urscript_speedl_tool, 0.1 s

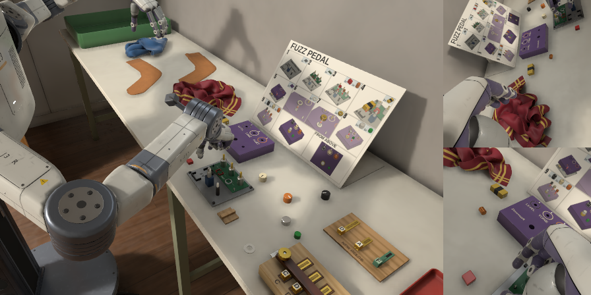R -35 554 735, -24 96 17, 57 -1 82, 19, tips 15 22 124, 15 67 125, 6 43 74, -10 40 66, -21 39 59. L -258 365 1169, 0 100 0, -86 0 51, 96, tips 15 12 123, 21 -106 124, 4 -106 125, -13 -107 122, -28 -104 102. Base. Camera 627, 1 60 80, 100 -1 0

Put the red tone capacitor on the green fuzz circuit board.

speedl(in_tool([0.043, 0.014, 0.042, 0.37, 0.27, -1.01]), a=5) # right
rq_move(210) # right
set_thumb([0.000, 0.000, 0.000]) # right
set_index([0.000, -0.045, -0.009]) # right
set_middle([0.000, 0.000, 0.000]) # right
set_ring([0.000, 0.009, -0.012]) # right
set_little([0.000, 0.000, 0.000]) # right
speedl(in_tool([0.000, 0.000, 0.000, 0.00, 0.00, 0.00]), a=5) # left
rq_move(0) # left
set_thumb([0.000, 0.000, 0.000]) # left
set_index([0.000, 0.000, 0.000]) # left
set_middle([0.000, 0.000, 0.000]) # left
set_ring([0.000, 0.000, 0.000]) # left
set_little([0.000, 0.000, 0.000]) # left
set_base([0.000, 0.000, 0.00])
